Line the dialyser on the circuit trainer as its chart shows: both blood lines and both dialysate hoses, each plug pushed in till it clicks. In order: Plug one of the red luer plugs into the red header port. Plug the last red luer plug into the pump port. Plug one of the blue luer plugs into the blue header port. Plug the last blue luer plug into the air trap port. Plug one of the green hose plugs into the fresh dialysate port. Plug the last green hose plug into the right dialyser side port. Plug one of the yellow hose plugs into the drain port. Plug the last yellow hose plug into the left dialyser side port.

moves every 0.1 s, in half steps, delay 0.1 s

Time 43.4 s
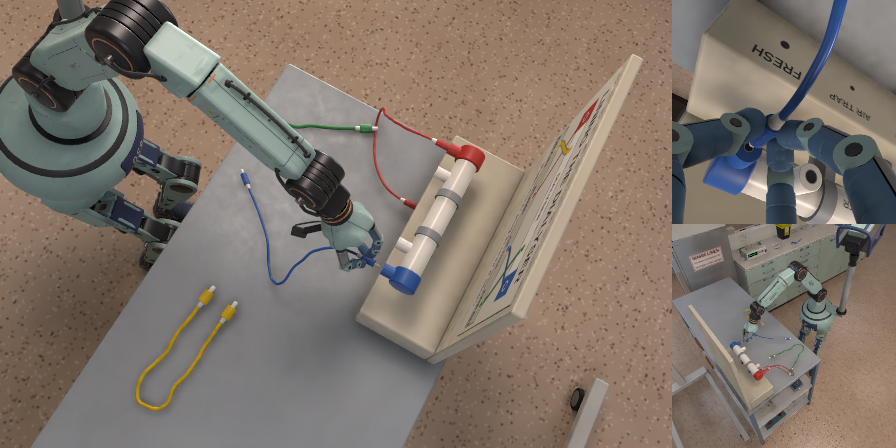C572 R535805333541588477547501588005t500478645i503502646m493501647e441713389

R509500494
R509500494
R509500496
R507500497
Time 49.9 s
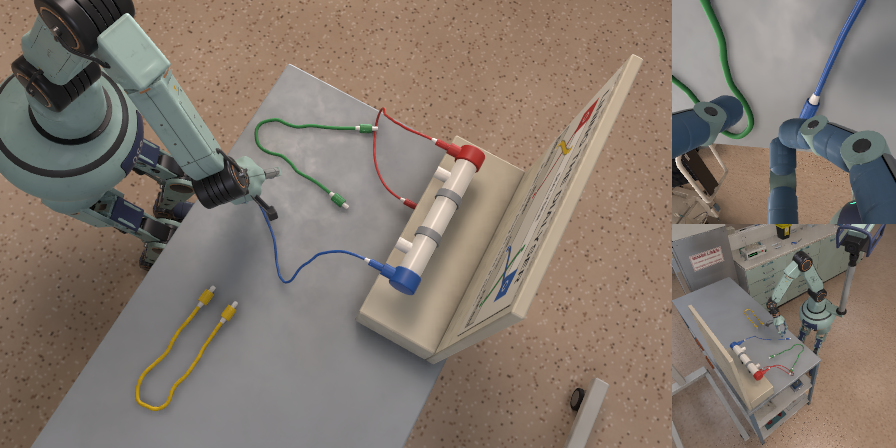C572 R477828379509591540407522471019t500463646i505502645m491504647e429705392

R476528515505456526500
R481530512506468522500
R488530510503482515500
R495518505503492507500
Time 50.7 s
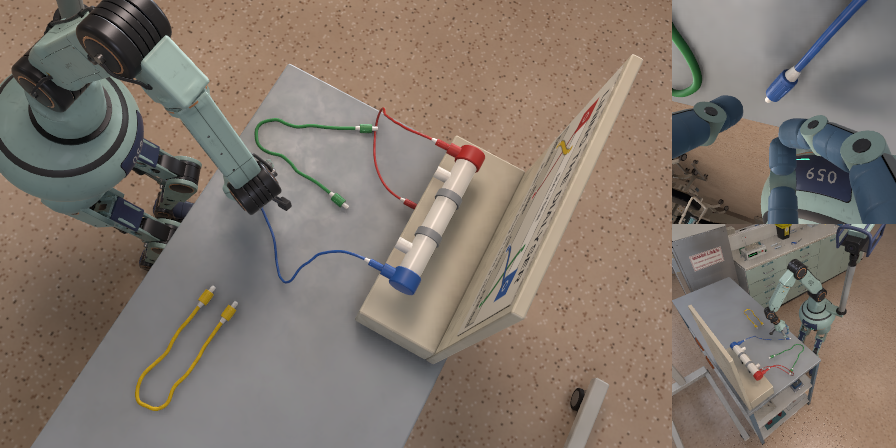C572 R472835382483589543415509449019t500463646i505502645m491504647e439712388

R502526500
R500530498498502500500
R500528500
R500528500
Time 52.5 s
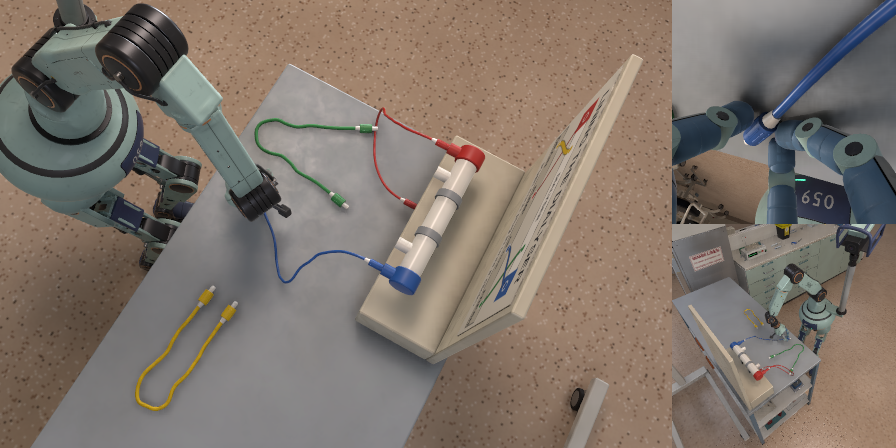C572 R472846382484589542414509449012t500471647i503501645m491503649e444718385

Rt500502500
Rt500510496i489494493m518491489
Rt500521490i477487481m531484476
Rt500528485i469483469m538480464
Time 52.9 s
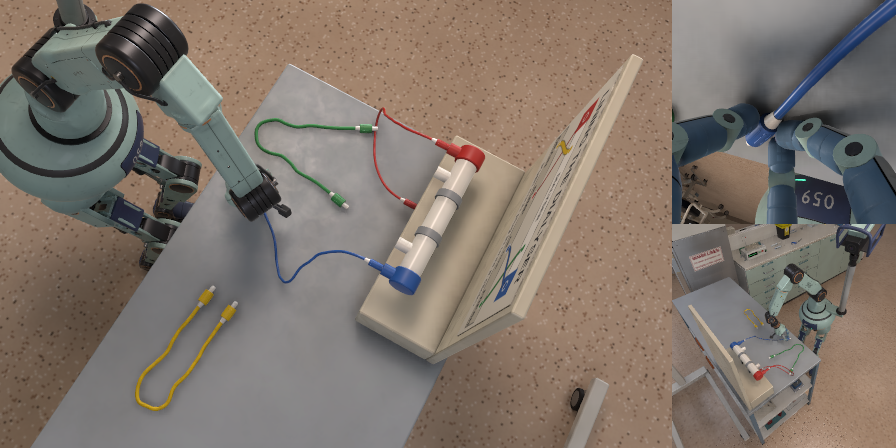C572 R472846382484589542414509449009t500474646i503500645m492502648e444718385

Rm537482465
hold
Rt500526486m537483465
hold
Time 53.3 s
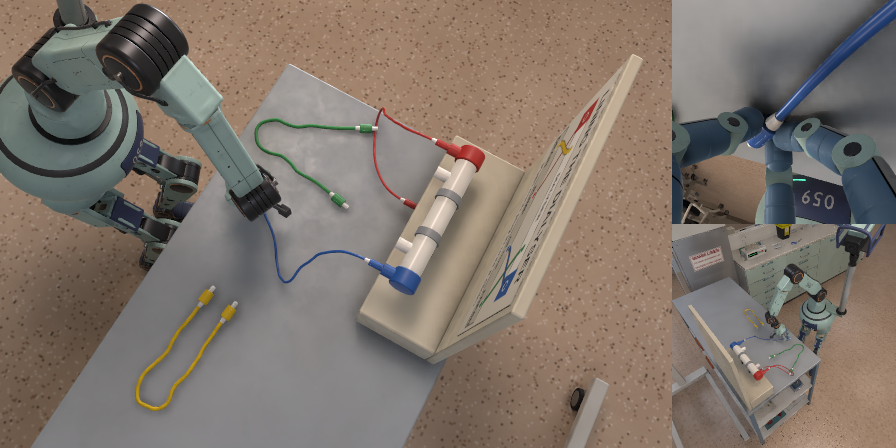C572 R472846382484589542414508449005t500477645i502500644m493500647e444718385

R502498500
R506480499497500495500
R515462497494502491500t500523488i472485474m535484469
R533450491494514482500t500518492i477488482m529487477
R548448486493528476500
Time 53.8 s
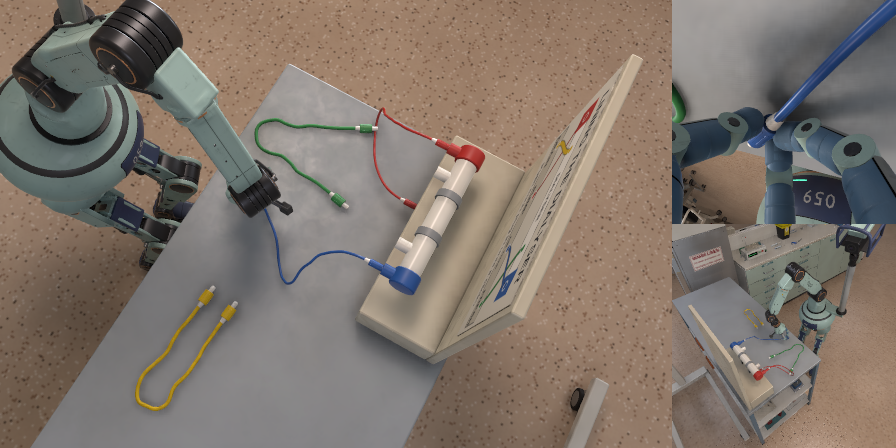C572 R475841381489591540414511451005t500477645i502500644m493500647e439713388

R550458486495540476500
R547470490499548477500
R546478487502550480500
R544482487502552482500t500521489i474486477m532485473
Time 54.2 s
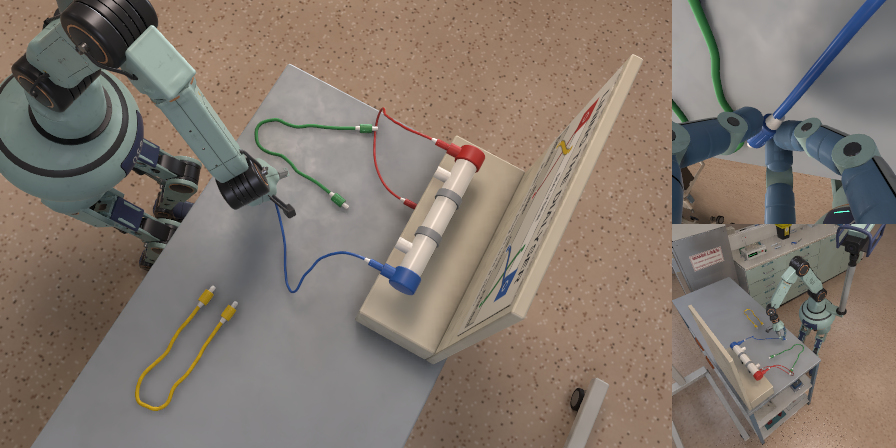C572 R485833378514592536406524474006t500477645i502500645m493500647e434708391

R543486489502554482500t500524488i471485474m535484469
R541490490503554484500t500526486i469483470m537482465
R541492488505554487500
R543492489504552489500
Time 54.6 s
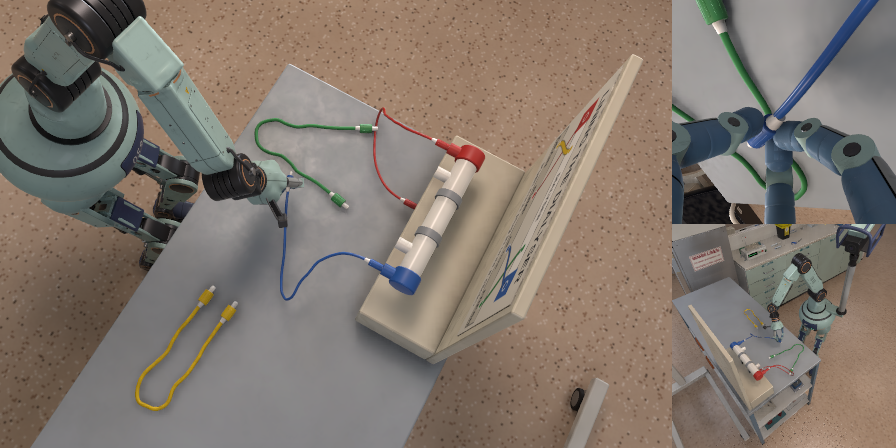C572 R497830375540588526409537518005t500477645i502500644m493500647e430705393

R543494489504552489500
R541496488504554491500
R542498486504552493500
R544498487506552493500
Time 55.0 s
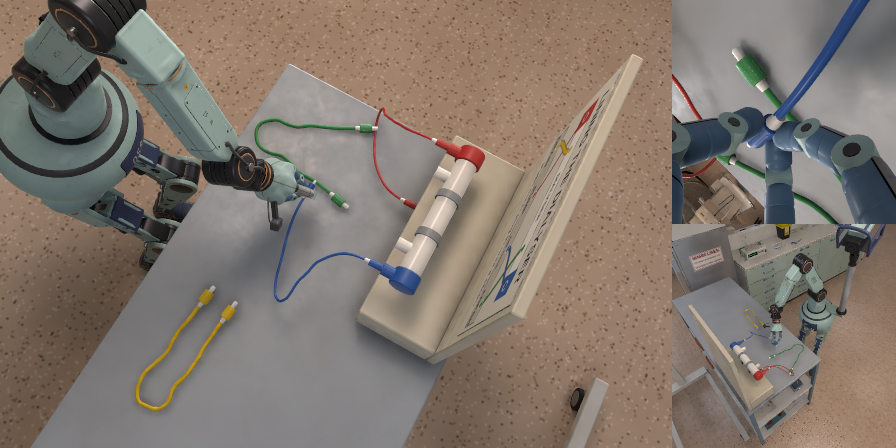C572 R505829372552584512423541549005t500477645i501500644m493500647e431705395

R544500487507552495500
R541500488509552498500
R539502488511548498500
R539504488511548496500t500523488i472485474m535484469
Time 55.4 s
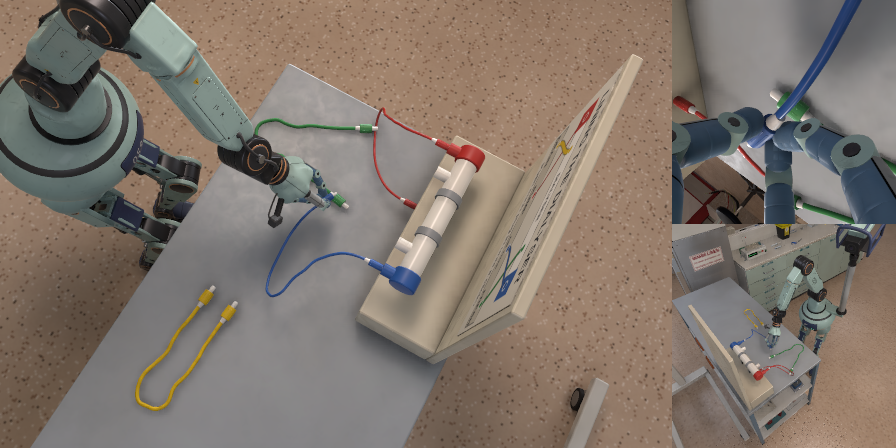C572 R514829369556583495450539577005t500477645i501500644m493500647e434707397

R537504487511546498500i473485475m534485470
R537504487513546499500t500519491i476487480m531486475
R538504485513544499500t500518491i477488481m530487477
R536506483515542499500
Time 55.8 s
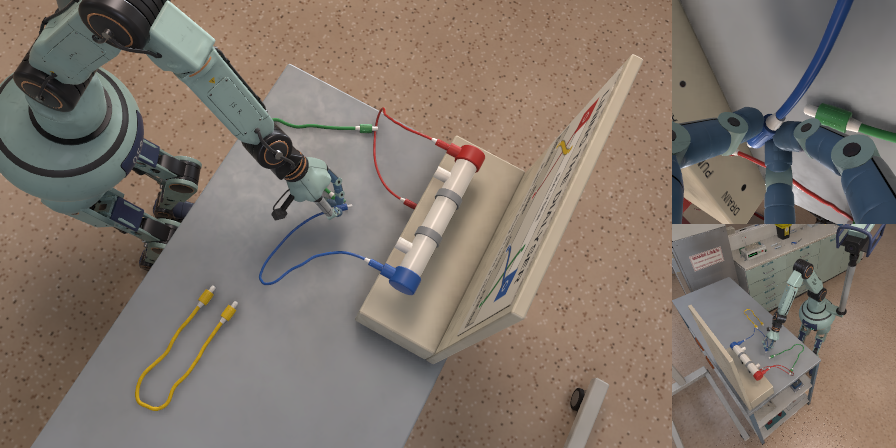C572 R523831365552583481485531594005t500477645i502500645m492500647e441711398

R536508483516542499500t500518492
R536510483518544500500
R539510482521544498500
R541512480521542496500
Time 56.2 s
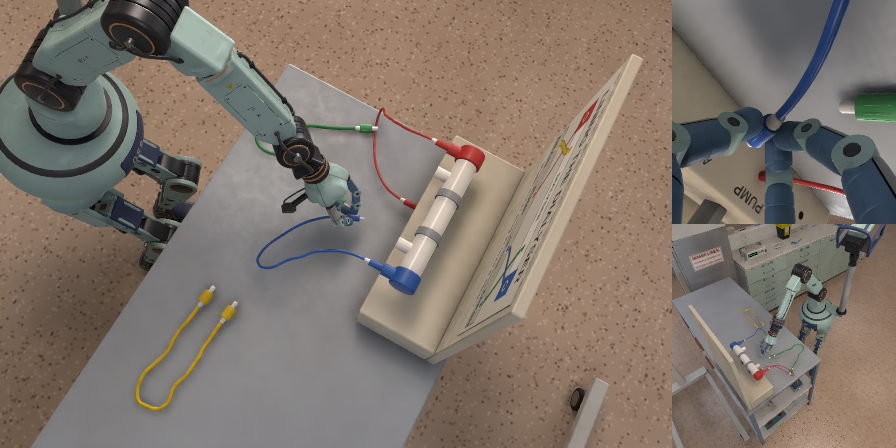C572 R530833362546585476512520597006t500477645i502500645m492500648e446714398

R544518477521540496500
R546522475521536496500
R544520477513524497500
R533516480505512497500
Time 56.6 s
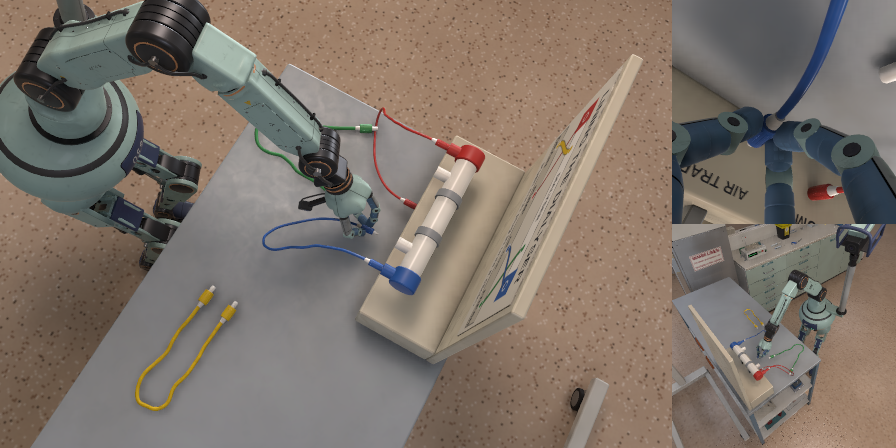C572 R539837358541588477542504591006t500477645i502500645m492500648e453722395

R517508489
R505502497
hold
hold
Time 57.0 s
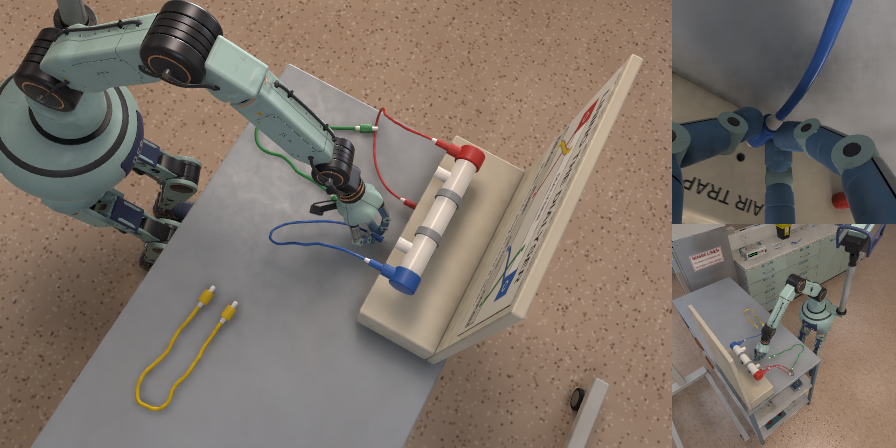C572 R544839355541588477546502589006t500477645i502500645m492500648e457726393

R505496497498498498500
R509492496
R509492496
R509494496498500498500
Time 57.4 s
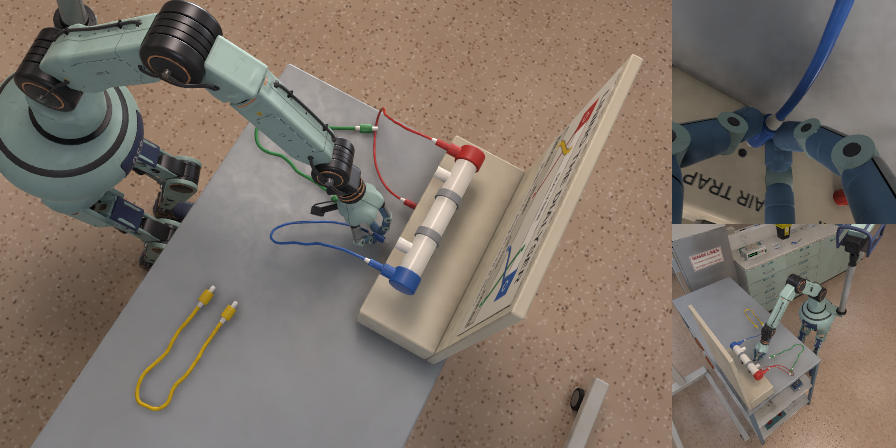C572 R545838354542588477546502589006t500477645i502500645m492500648e457726393

R507498495
R505500495
R507500495
R509498496
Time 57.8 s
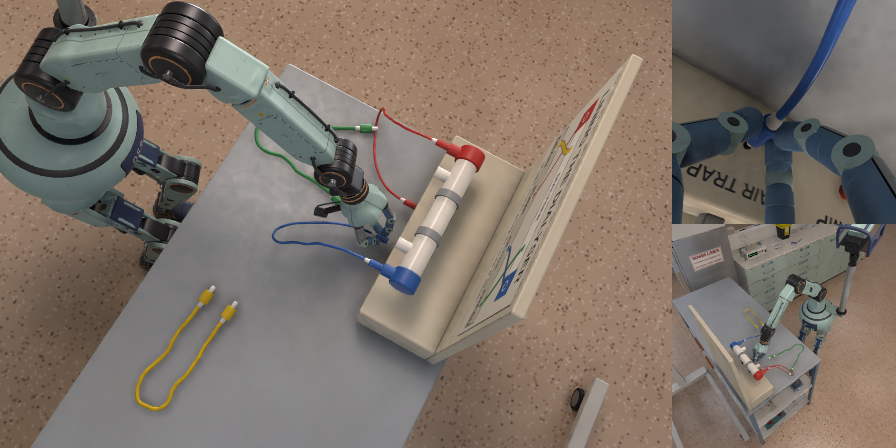C572 R546837353543587476546502589006t500477645i502500645m492500648e457727393

R509500496
R509500494
hold
Rt500519491i475487480m531486475
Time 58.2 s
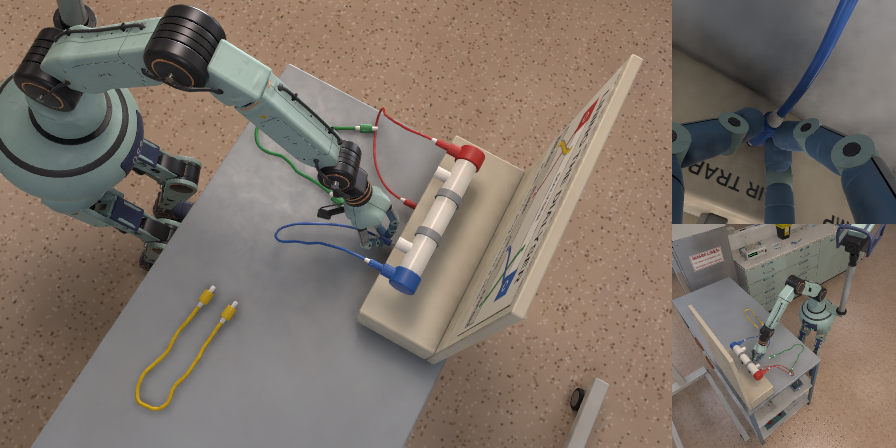C572 R548837353543587476546502589005t500477645i502500645m493500647e458728392

Rt500522489i473486476m534485471
Rt500525487i470484472m537483467
Rt500526485i469483469m538483464
Rt500525486
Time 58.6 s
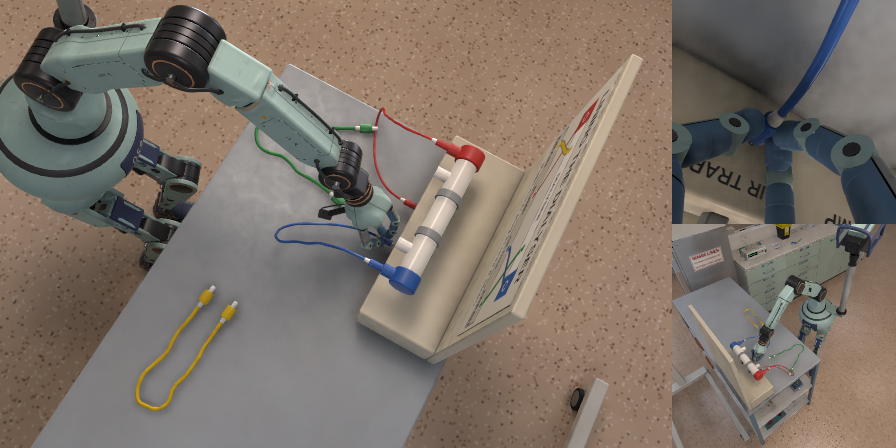C572 R548837353543587476546502589005t500478645i502500645m493500647e458728392

R507500495
R512500492m538482464
R514500493
R516500491
